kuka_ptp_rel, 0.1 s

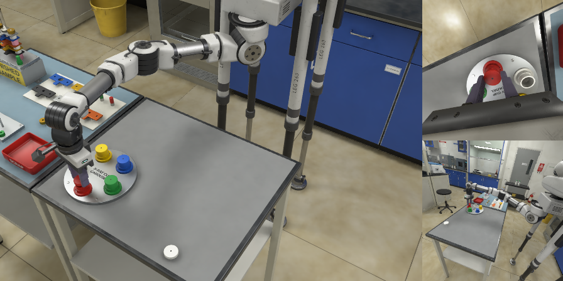R joints 39 97 -87 51 -87 96 -157, 898 -162 62, 1 -1 -100, -19 -98 0, 35. Torso joints 521. Base. Camera 1393 579 972, -62 -39 -69, -53 85 0

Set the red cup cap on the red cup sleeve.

PTP_REL {A1 0.00, A2 -0.17, A3 -0.09, A4 0.06, A5 -0.08, A6 -0.17, A7 0.05}
GRIP(32.2)
